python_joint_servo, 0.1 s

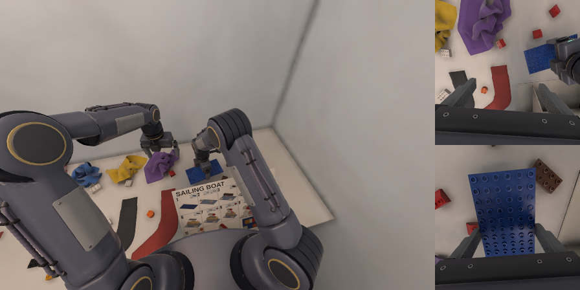R joints -33 67 -21 84 1 38 97, 504 -17 74, 0 0 -100, -97 -26 0, 95. L joints -19 32 -9 92 -17 61 12, 490 149 272, 0 0 -100, -14 -99 0, 110. Torso joints 588. Base. Head -10 50. Camera 49 -15 818, 64 -11 -76, -17 -99 0
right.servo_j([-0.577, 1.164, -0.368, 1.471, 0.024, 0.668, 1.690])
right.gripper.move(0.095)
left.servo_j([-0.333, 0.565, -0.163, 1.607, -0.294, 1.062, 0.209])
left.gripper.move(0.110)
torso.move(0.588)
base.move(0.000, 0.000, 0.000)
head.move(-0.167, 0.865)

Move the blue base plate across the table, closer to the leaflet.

right.servo_j([-0.575, 1.165, -0.368, 1.469, 0.024, 0.670, 1.689])
right.gripper.move(0.085)
left.servo_j([-0.333, 0.566, -0.163, 1.605, -0.293, 1.062, 0.209])
base.move(-0.004, 0.052, -0.065)
